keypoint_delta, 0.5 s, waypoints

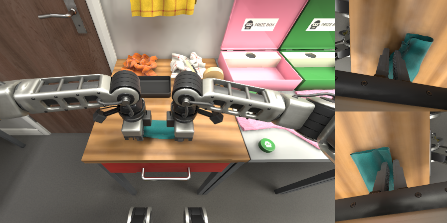R 41 432 236, 0 100 0, 0 0 -100, 10. L -91 433 239, 0 100 0, -1 0 100, 9. Base. Head 0 52. Camera 1248, 0 79 62, 100 0 0

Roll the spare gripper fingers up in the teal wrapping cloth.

R501500490499499505500499496 L499501490501500505500500496
